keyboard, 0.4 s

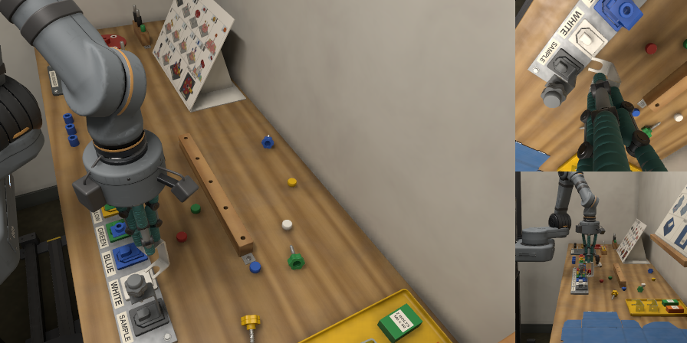R -161 521 376, 0 100 0, -38 0 93, 16. Base. Camera 672, 3 69 73, 100 -4 0

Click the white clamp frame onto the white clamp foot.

> a36 f9 s3 e22 x16
